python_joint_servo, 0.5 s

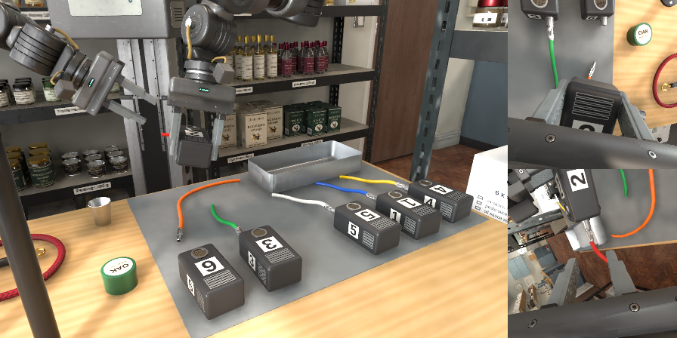R joints 94 -15 -138 66 17 29 -172, 484 245 210, -28 77 -58, 19 -54 -82, 36. L joints 65 52 -65 94 -77 -20 147, 580 372 161, 31 -12 -94, 37 -90 23, 60. Torso joints 802. Camera 1172 571 384, -91 -14 -39, -15 99 -2
right.servo_j([1.644, -0.261, -2.416, 1.156, 0.290, 0.508, -3.006])
right.gripper.move(0.036)
left.servo_j([1.143, 0.915, -1.135, 1.640, -1.341, -0.341, 2.573])
left.gripper.move(0.060)
torso.move(0.802)

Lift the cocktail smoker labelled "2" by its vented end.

right.servo_j([1.632, -0.274, -2.417, 1.142, 0.287, 0.501, -3.007])
left.servo_j([1.186, 0.920, -1.200, 1.705, -1.302, -0.299, 2.602])
left.gripper.move(0.050)
